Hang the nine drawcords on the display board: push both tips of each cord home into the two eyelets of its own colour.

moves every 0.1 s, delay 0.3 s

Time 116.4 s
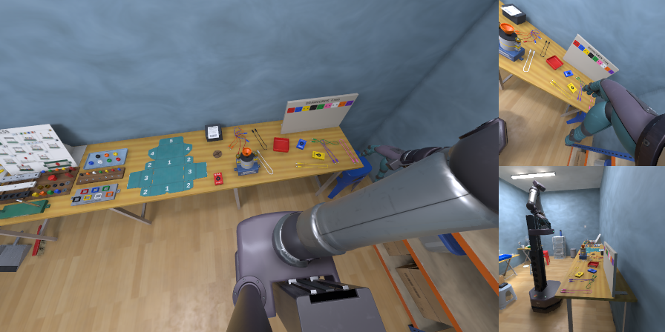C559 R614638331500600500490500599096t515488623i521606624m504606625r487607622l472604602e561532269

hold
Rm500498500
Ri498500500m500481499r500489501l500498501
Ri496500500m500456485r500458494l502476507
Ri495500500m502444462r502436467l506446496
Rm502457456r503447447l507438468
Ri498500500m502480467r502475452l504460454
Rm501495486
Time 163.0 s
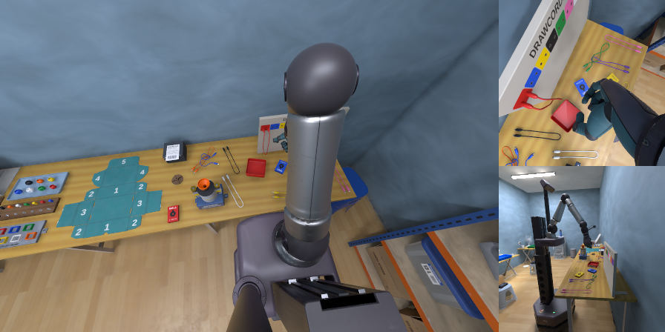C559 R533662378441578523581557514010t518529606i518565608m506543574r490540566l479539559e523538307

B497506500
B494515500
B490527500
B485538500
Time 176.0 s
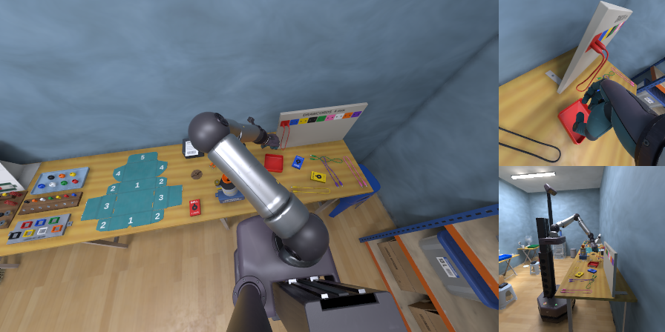C559 R517690396494599511586500552010t518529606i518565608m506543574r490540566l479539559e473577317

R431514501496465496500
R433522501497465496500
R438529501497466496500
R448539500498468496500
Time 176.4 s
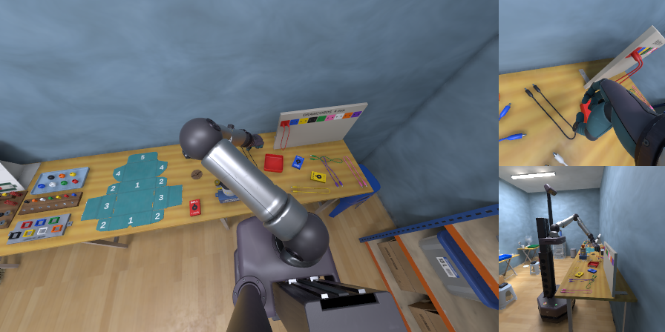C559 R495694397495600504560500580010t518529606i518565608m506543574r490540566l479539559e470577313

R461545500498472496500
R476543499499480497500
R489534499
R496521499
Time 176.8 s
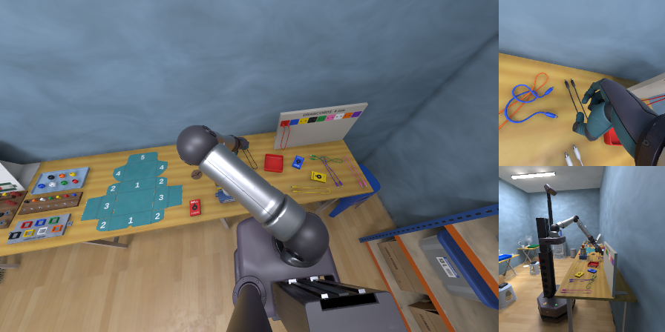C559 R480705397499600500533500594010t518529606i518565608m506543574r490540566l479539559e466585314

hold
hold
hold
hold
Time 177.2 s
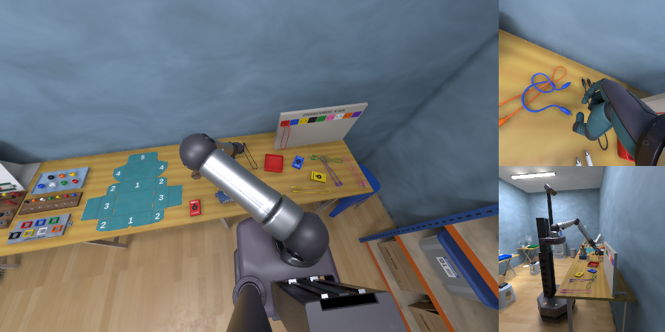C559 R477714397500600500524500597010t518529606i518565608m506543574r490540566l479539559e465592315

R497512499500501500500
R494524499500502500500
R493534498
R495534499500503500500
R498527499
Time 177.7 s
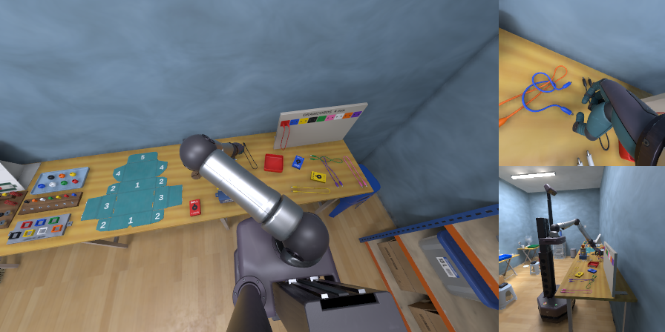C559 R476717397500600500524500597010t518529606i518565608m506543574r490540566l479539559e463596315

R499520499
R500511499
hold
hold
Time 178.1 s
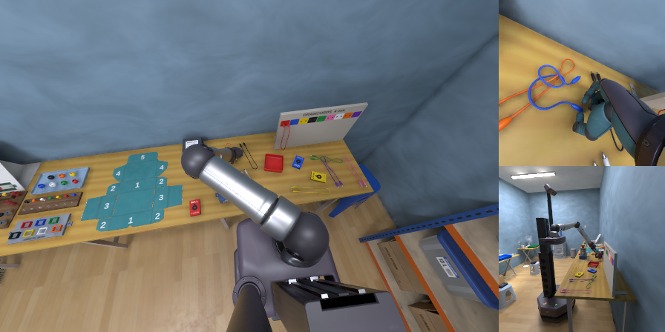C559 R474726396500600499527501596010t518529606i518565608m506543574r490540566l479539559e462605315

Rt500504500i500496501
hold
Rt500504500
Rt500503500i500496501
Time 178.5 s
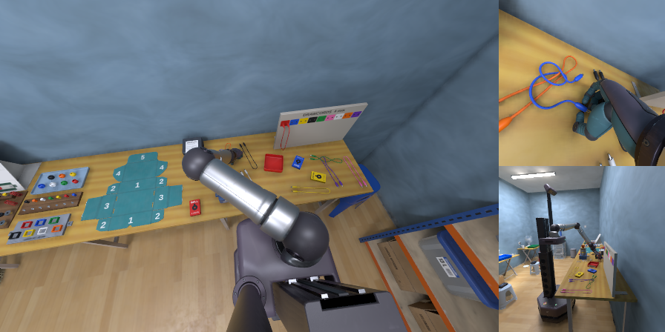C559 R474727397500600500527500596010t518529606i518564607m506543574r490540566l479539559e461606315

Ri500496501
Rt500502500i500496501
Rt500502500i500496500
Rt500498500i500500501
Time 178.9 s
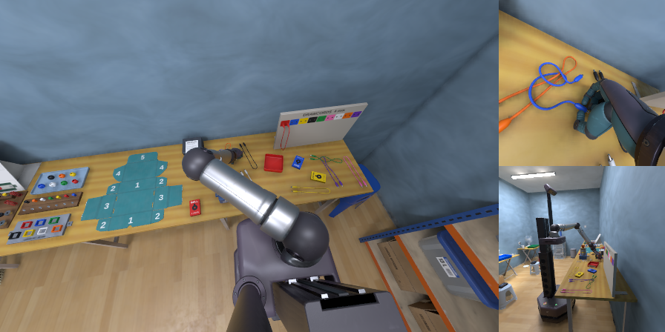C559 R474727397500600500527500596002t518534606i518560607m506543574r490540566l479539559e461606315

R501503497t500500499i500498499r500500499
Rt501503498i501496498m500500497r500500497l500500498
Rt501505498i501495498
Rm500500497r500500497l501500497
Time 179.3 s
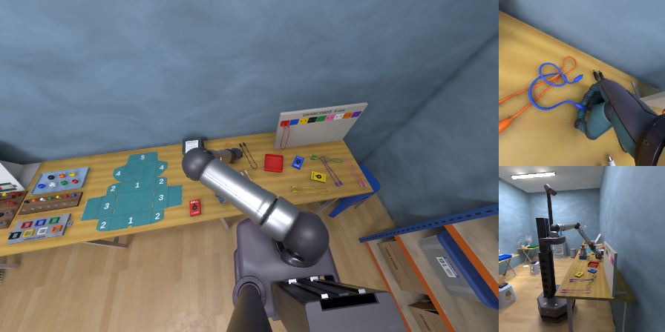C559 R474727397500600500527500596002t517534606i518558607m506543574r490540566l479539559e461607315

Rt500505498m500500497r500500497
Ri500496499m500500497l501501498
Rm500500497r500500497l500500498
Rm500500497r500500497l500500498
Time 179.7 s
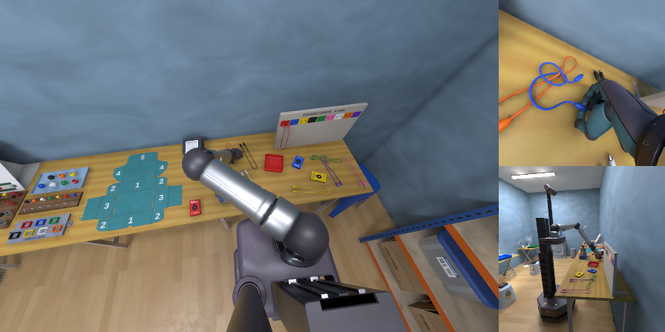C559 R474727397500600500527500596000t518535605i519557606m507543570r490540562l479539556e461607315

hold
R501499498t501507497i501493498m500500497r500501497l500501498
R501494498m500500497l500501498
R501486498500501500500i501492497
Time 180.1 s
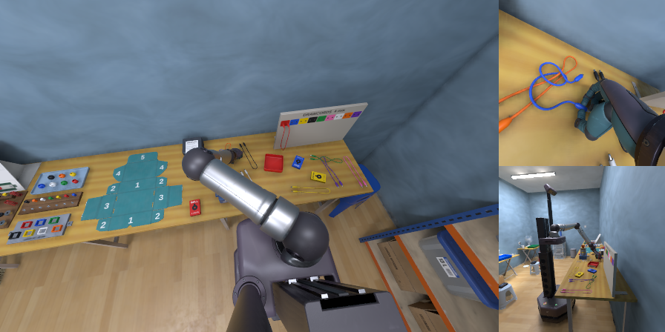C559 R474727397500600500527500596000t517536605i519557606m507543567r490540559l479539554e461607315

R501478498500504500500t501508496m500501498r499501499l500501499
R501470497500511500500
R501465495500521500500e497475488
R501463490500530500500i502492496m500501500r500501499l500501499e494478483
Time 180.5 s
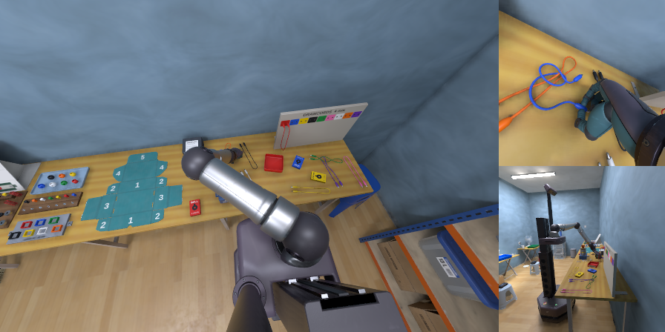C559 R474724396500600500528500596000t518536605i519556607m507544564r490541557l479541552e461604314

R502464484500535500500
R502471475500538500500
R503481467500539500500
R503495464500540500500
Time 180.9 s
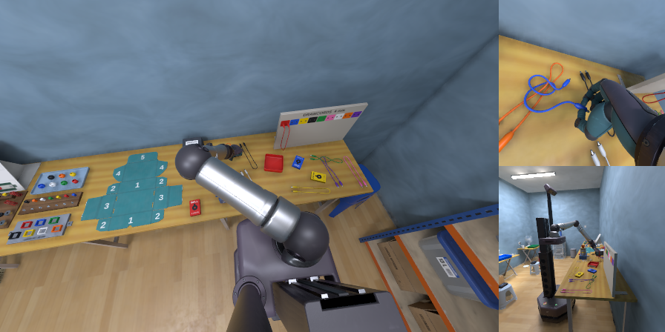C559 R474714394500600500552500585000t518536605i520556607m507545563r490542556l478542551e460596310

R503509465500540500500
R503523471500540500500
R502532479499539500500
R501536487499535500500
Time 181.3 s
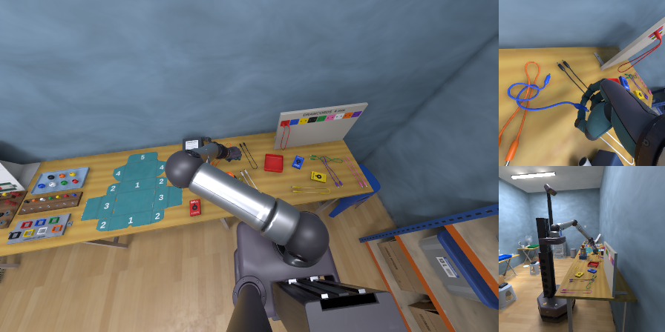C559 R475710384500600500583500556000t518536605i520556607m507545563r490542556l478542551e456596303

R501536492499528500500
R501531496500519500500
R501525497
R501516498
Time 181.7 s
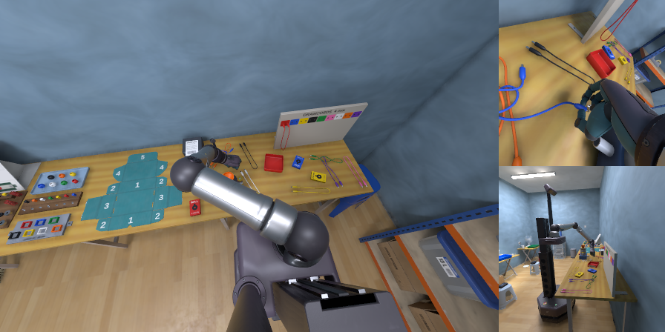C559 R475721379500600500598500519000t518536605i520556607m507545563r490542556l478542551e457608307

R501509499
hold
hold
hold
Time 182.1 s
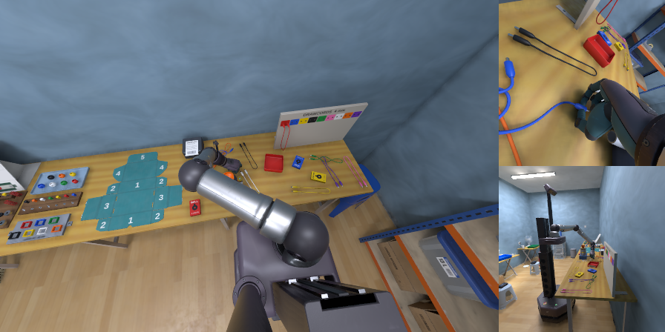C559 R475727379500600500599500510000t518536605i520556607m507545563r490542556l478542551e458614309

Rt501506498i500494497
Rt501502499i500498499
Rt500499500i500501500
R501501499t500497500i500503500
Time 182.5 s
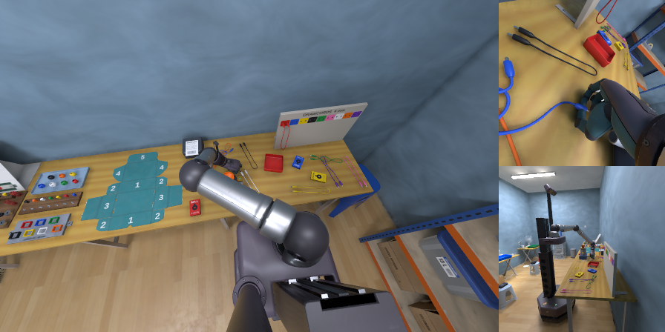C559 R475727379500600500599500510000t518536605i520556607m507545563r490542556l478542551e458614310

Rt500495500i500505501
Rt500493501i499508501m500499505r500500503l501498502
Rt500494502i498509502m500500506r500499504l500499503
Rt500495502i498509503m500500506r500498507l501498506
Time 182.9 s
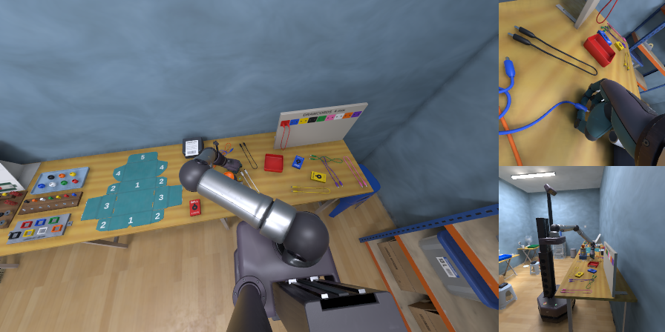C559 R475727379500600500599500510004t518533605i520558606m507545563r490542556l478542551e458614310

Rt500496502i498506503m500500506r500500504l500499503
Rt500498501i498504502m500499506r500499506l501498506
Rt500503500i500498500m500499503r500500503l500499503
Rt501508498i501494498m500500498r500500499l501500500
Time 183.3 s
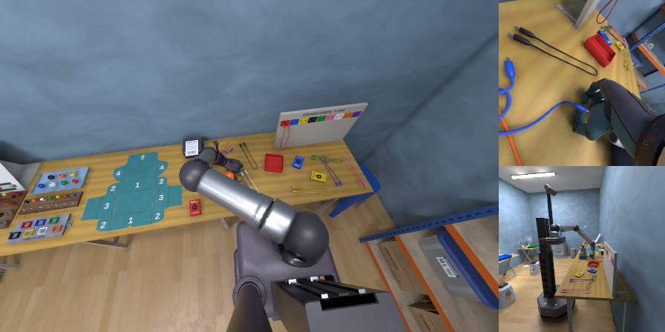C559 R475727379500600500599500510012t518528606i518565607m507545570r490541562l479540556e458614310

Rt501510497i502491497m500500497r500500497
Rm500500497r500500497
Ri500496499m500500497r500500497l501500498
Rt500500501i499500502m500500497l500500498
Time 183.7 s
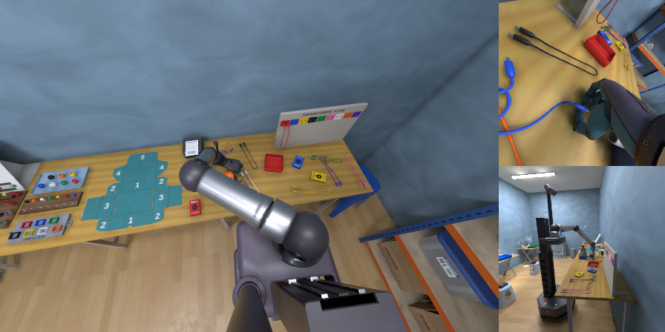C559 R475727379500600500599500510004t518534605i519561605m507544571r490541563l479539557e458614310

R501495499t499495502i498504503m500500497r500500497l500500498
R501487499i499504503r500501499l500501499
R501477500500499500500t500497501i500501501m500500501r500500501l500501501
R501467501500496500500t500497501i500503501m500500506r500499503l500500502
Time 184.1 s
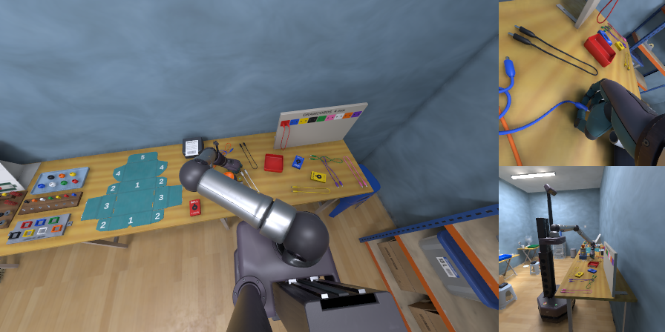C559 R475727379500600500599500510004t518534605i518560607m507544567r490541560l479539555e458614310

R501464502496489501500i500503500r500500502
R501465503490479502500m500500505r500500502l500500502
R501469504485471502500r500500502l500500502
R501472505482466501500
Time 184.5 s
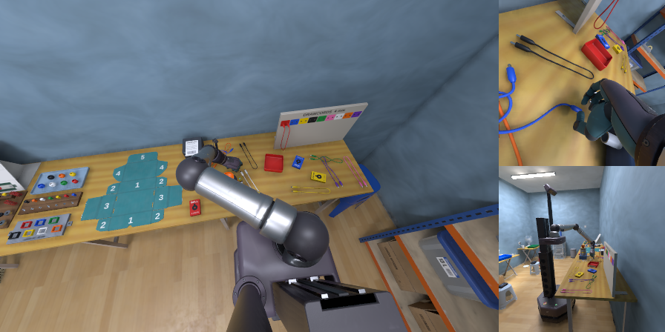C559 R475719379500600500599500514008t518530606i518563608m507544572r490540562l479540556e457607308

R501472505483464501500r500500502l500500502
R501470506486462503500r500500502
R501468507486464508500l500500501
R502466508481469513500
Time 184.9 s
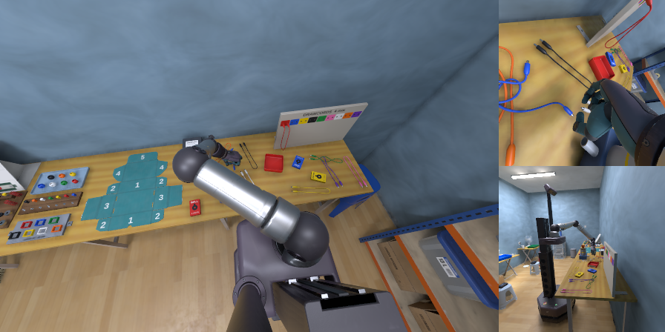C559 R475709380502598480586509550010t518530607i518565608m507544574r490541564l478540558e460595310

R501464510477472515500l501499501
R501463512476472514500
R500464512481468511500
R500468511488464509500
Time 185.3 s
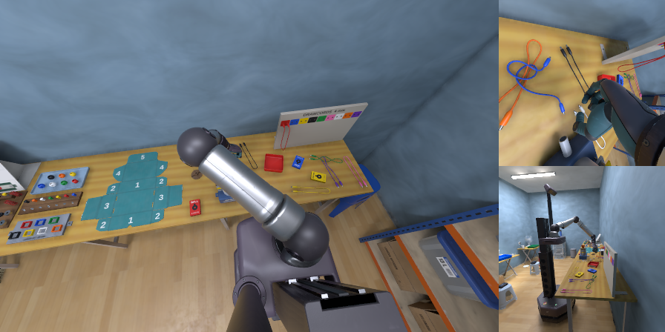C559 R475700382500593464566527570010t518529607i518565608m507544574r490540565l478539559e471581317

R499474509495461508500
R500479508499460509500
R500483508500459510500
R500486509500460510500
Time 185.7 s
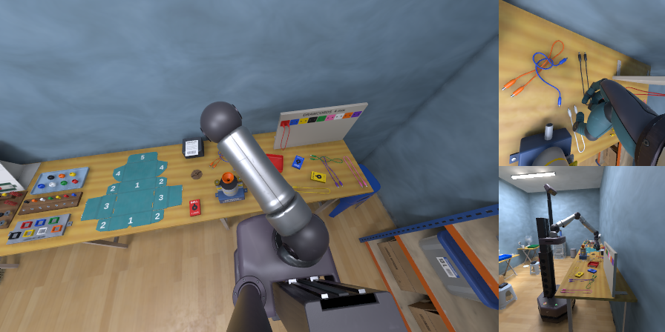C559 R475689385507586450533546582010t518529607i518565608m507544574r490540566l479539560e484571324

R500492510499460511500
R500500509498460511500
R500507508496459511500
R500512506495459510500
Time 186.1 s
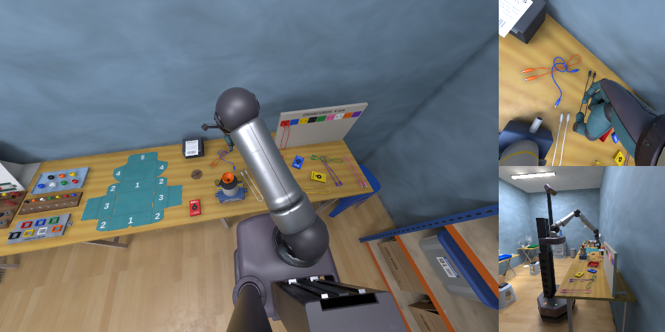C559 R475685388519587455490547587010t518529607i518565608m507544574r490540566l479539560e495565327

R500515504494460509500
R500517502493460508500
R500519501494460508500
R500522500495460509500
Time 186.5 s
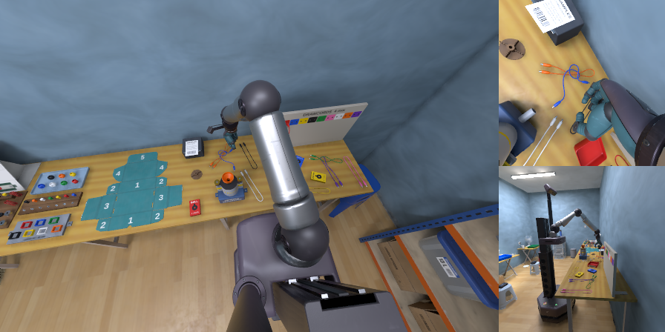C559 R475688391528587461449548571010t518529607i518565608m507544574r490540566l479539560e508569336

R500525500497463514500
R501527500498468522500
R501526500497473529500
R502525500495477534500
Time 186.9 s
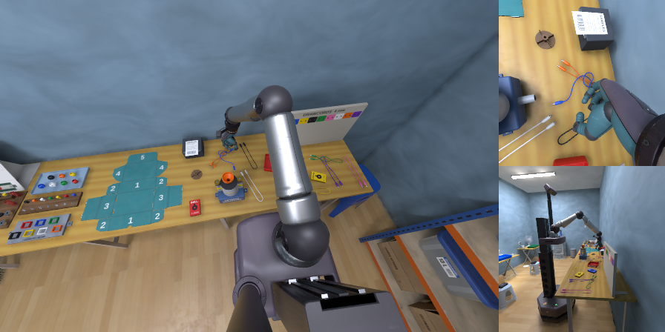C559 R475696391535589471417544535010t518529607i518565608m507544574r490540566l479539560e518578344

R501524500493477533500
R501526500492475528500
R501528500493477520500
R501528499496484512500
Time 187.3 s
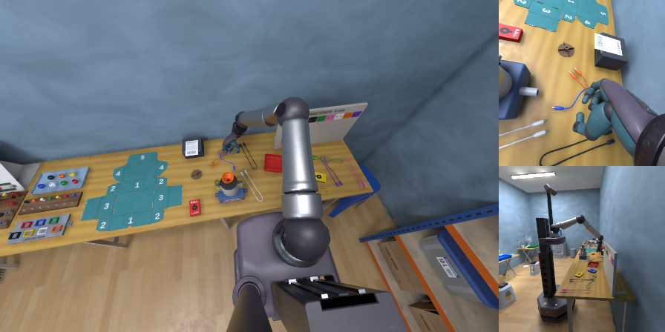C559 R474704391514595472402518512010t518529607i518565608m507544574r490540566l479539560e536595351

R501523499498491505500
R501514498
hold
R501502499500500500500
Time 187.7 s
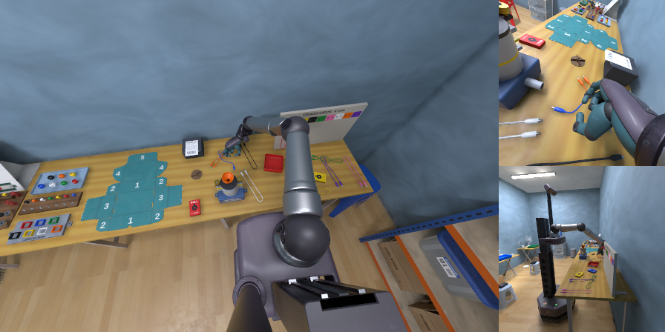C559 R473712391503595468400500491010t518529607i518565608m507544574r490540566l479539560e539614353

R501500499
hold
R501501498t500502500i500499500
R502510490500498500500t500504498i500496498l500500499
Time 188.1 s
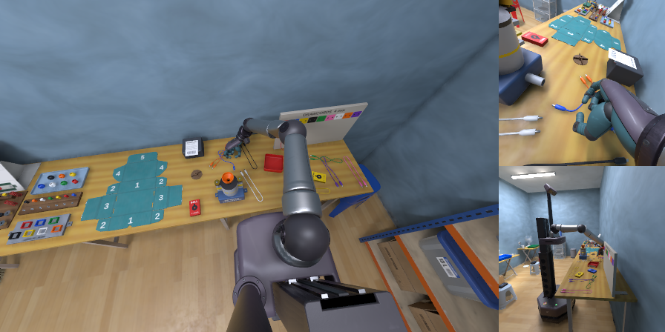C559 R473714391504595468401500490010t518529607i518565608m507544574r490540566l479539560e538616353

R502521482500496500500t500502500i500497500
R503530478500495500500t500505498i500495498m500500499r500500499
R502533482500495500500t500500501i500500501m499500501r500500501
R502529488t501504498i501496498m500500499r500500499
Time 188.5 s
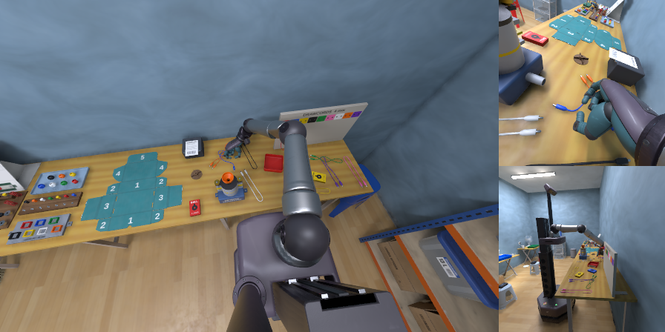C559 R474717389504595468401500488006t518532606i518562607m507544574r490540566l479539559e538617353

R501523493t500497501i500501501m500500501r500500501l500500501
Rt500498501
R501506498
Ri499502501
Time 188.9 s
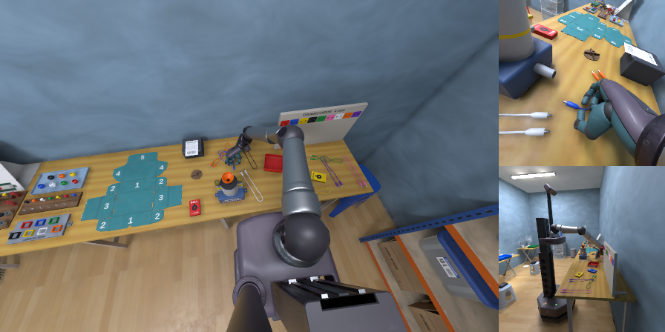C559 R474726385506594468401500484002t518535605i519560606m506544573r491540565l479539559e537623353

Rt499503501i500497501
hold
hold
Rt499503501i500496501
Ri500496501
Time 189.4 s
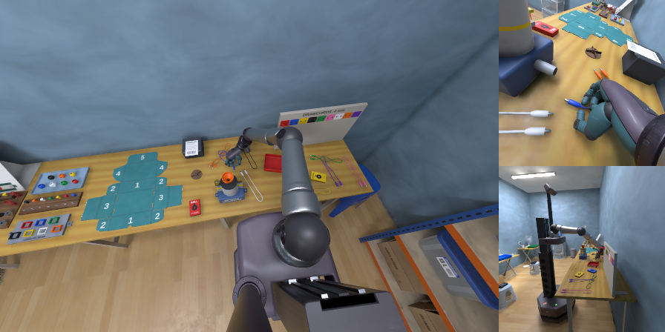C559 R474727385505595468401500484003t518534606i518560607m507543574r491540566l479539560e536624353

Ri500496501
Rt499497500i500496500
Ri500496500
Ri500496500
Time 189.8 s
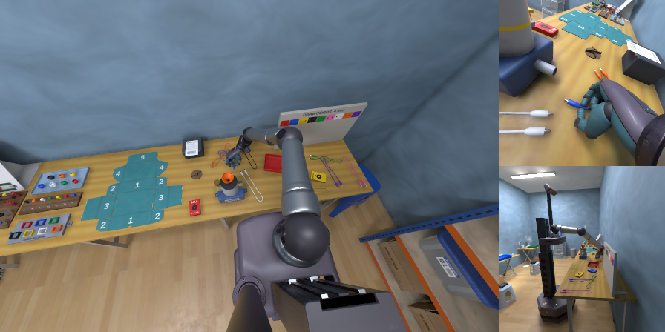C559 R474727385505595468401500484000t518537606i519555607m507543574r491540566l479539560e536624353

Ri500497500
Ri500497500
Ri500497500
hold
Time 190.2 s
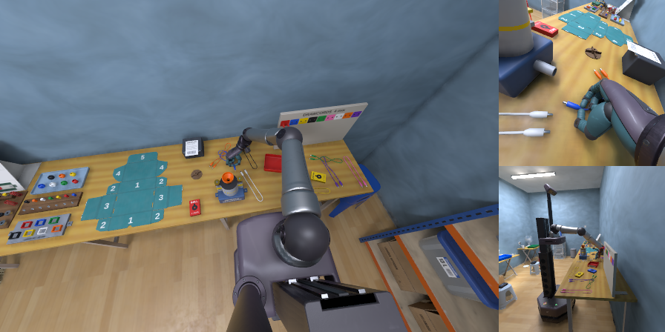C559 R474727385505595468401500484000t518535605i519551607m507543574r491540566l479539560e536624353

Rt500501500i500499500l500500499
Rt500508497i501494496m500500497r500500497l500500498
Rt501513494i502489493l501500497
Rt501515493i503487492m500500497
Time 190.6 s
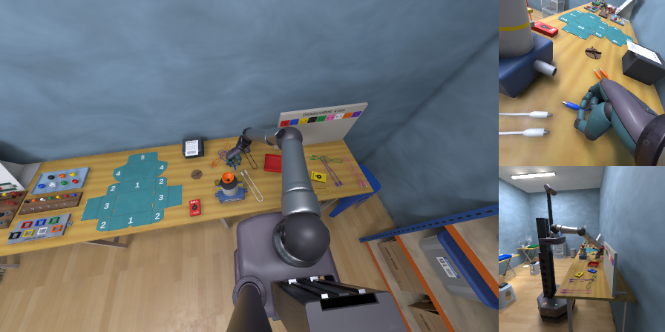C559 R474727385505595468401500484000t518535605i519550607m507543574r491540566l479539560e536624353

Ri503487492m500500497r500500497l501501497
Rm500500497
Ri503487491m500500497r499500497l500500498
Rt501515492m500500497r499500497l500500498
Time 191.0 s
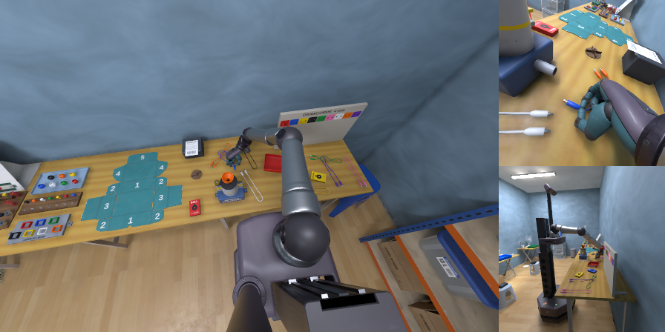C559 R474727385505595468401500484000t518537605i520550606m507544571r491540563l479539557e536624353

Rm500500497l500500498
Rm500500497r500501497l500501498
R502499499t503522486i505481484m500500497l500501498
R502494499t504528480i506476478m500501498
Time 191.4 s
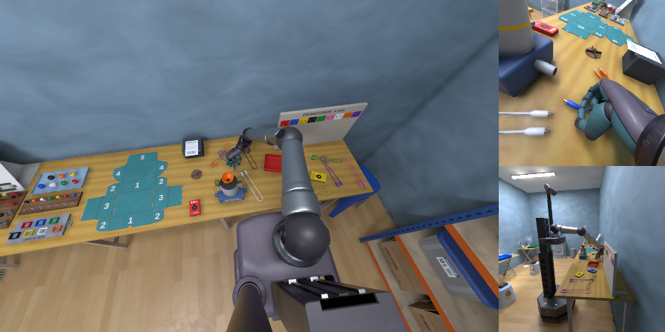C559 R474727385505595468401500484000t518537605i520550606m507544567r490540560l479540554e536624353

R501484499t504528479i506475477m500501498r500501499l500501499
R500470499500501500500t504527480i506476478r500501499l500501499
R499455501502506499500t503523484i505478482m500501498r500501498l500501498
R499442502506514498500t503520487i505481485m500501497r500501498
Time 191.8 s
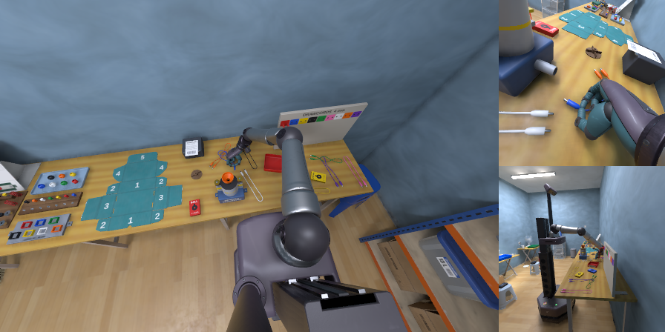C559 R474727385506595468401500484000t518538605i520550606m507544564r490541557l478541552e537623353

R498433503510521496500t502516490i504483488r500501498l500501498
R498427504514525495500t502515491i504485489m500500499l500501499
R497426505516526494500m500500501r499501500
R495426507515526493500t502517489i504483487l500500501
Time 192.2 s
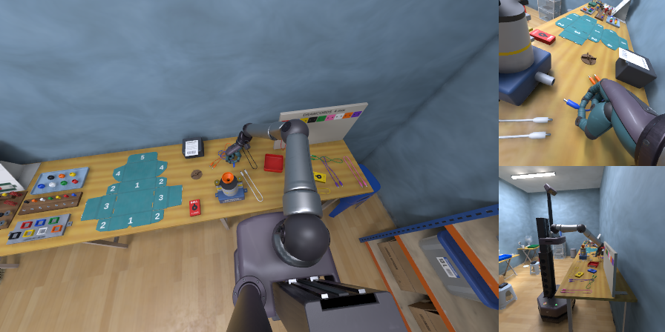C559 R474713385504595471400502492000t518538606i519550607m507546561r490542555l478542550e543605352

R493426509512527492500t503520487i505481485
R491427511508527492500t503523484i505479482
R489427513504527493500t504525481i506477479
R489427515502527494500t505527479i507475476m500499501
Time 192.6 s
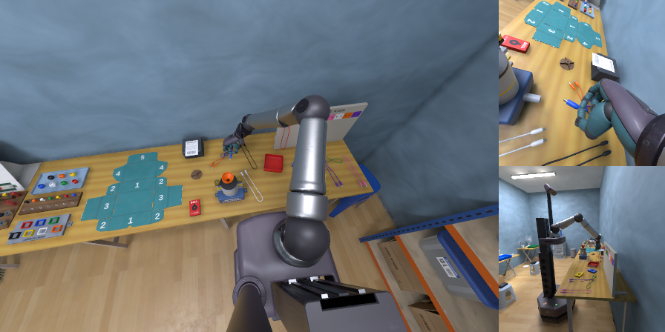C559 R472690388505599485403508521000t518538606i519550608m507546562r490543555l478543550e543577344

R488427516500527494500t504527479
R488427516500528494500t504524483i506478481m500500499r500501499l501500499
R487427516499528493500t503520487i505481485r500501498l500500499
R487426516499528493500t502516490i504484488
